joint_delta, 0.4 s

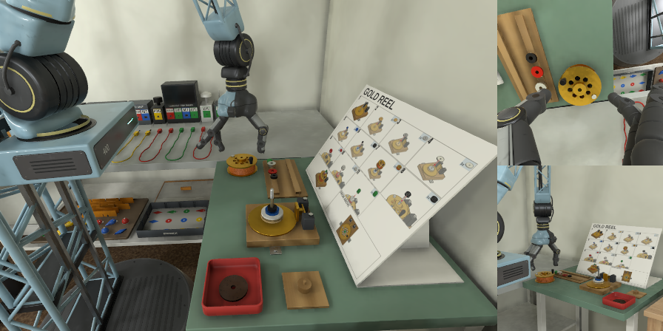R joints 15 26 33 135 -33 27 -116, 499 109 85, 1 0 -100, -95 31 -1, 105, tips 0 -66 176, 30 123 159, 0 63 178, -30 124 157. Torso joints 485. Camera 444 -643 420, 9 88 -47, 99 -12 -4

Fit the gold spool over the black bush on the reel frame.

R451538446501448459549501t500500500i500502498m500500500r500499500
